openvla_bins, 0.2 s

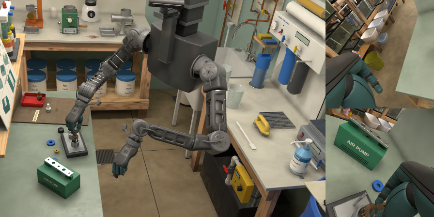R -452 121 1962, -12 83 55, -52 42 -75, 3, tips 15 34 124, 16 59 126, 6 44 68, -10 41 60. L -188 282 1656, -12 84 54, 54 -40 74, 16, tips 15 -25 124, 15 -69 126, 7 -43 74, -10 -40 66. Base. Camera 1342, 12 -83 -54

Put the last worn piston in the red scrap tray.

129 104 114 128 128 128 0 128 129 128 128 128 128 128 128 127 128 128 127 128 128 128 128 128 128 41 128 128 128 128 128 128 128 128 128 128 128 128 128 128 128
